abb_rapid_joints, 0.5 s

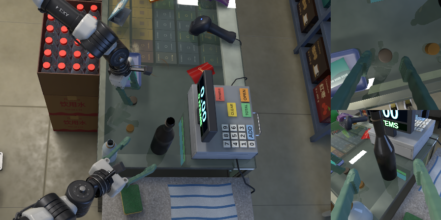R joints 111 42 -123 85 3 2 97, 772 -197 1143, 66 61 -44, 67 -74 0, 100. L joints 108 -5 -126 39 -49 20 125, 761 74 1010, 29 -12 -95, -37 -93 0, 53. Torso joints 552. Camera 663 -552 2309, 15 39 -91, 99 -3 15
T_ROB_R: MoveAbsJ [111.5,41.6,-123.0,84.7,3.0,1.9,96.6], vmax, fine, tool0;
T_ROB_R: g_MoveTo 100.0;
T_ROB_L: MoveAbsJ [107.7,-4.6,-126.5,39.3,-49.4,19.6,124.5], vmax, fine, tool0;
T_ROB_L: g_MoveTo 53.0;
Set_torso [552.1];

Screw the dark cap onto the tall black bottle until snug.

T_ROB_R: MoveAbsJ [111.5,41.6,-123.0,84.8,2.9,1.9,96.5], vmax, fine, tool0;
T_ROB_L: MoveAbsJ [101.5,-9.3,-130.4,27.3,-46.8,23.5,122.3], vmax, fine, tool0;
T_ROB_L: g_MoveTo 7.3;
